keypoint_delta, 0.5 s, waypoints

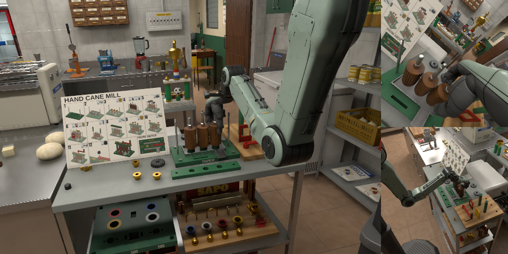R 83 415 980, 0 100 0, -31 0 95, 65, tips 19 14 148, 31 98 150, 8 99 150, -13 48 78. Camera 515, -2 39 92, 100 5 0

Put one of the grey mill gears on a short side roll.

R496417505500500497499500506t500500500i500500500m500500500r500500501
